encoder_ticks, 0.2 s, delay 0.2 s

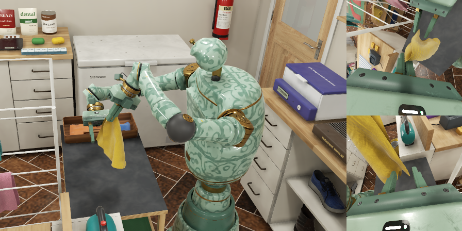R joints 73 23 -55 81 125 -79 -23, 552 20 222, -1 85 -53, 100 2 0, 42. L joints 119 28 -82 104 121 -117 35, 520 91 360, 52 0 -85, -84 -18 -51, 2. Torso joints 318. Base. Camera 712 1371 1132, -28 -82 -50, -96 28 8
2884,2305,1424,2973,3466,1151,1782,42,3406,2365,1112,3235,3430,719,2444,2,318,0,0,2048

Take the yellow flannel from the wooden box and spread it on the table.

2881,2298,1422,2971,3456,1158,1781,42,3406,2365,1112,3235,3430,719,2443,0,318,0,0,2048
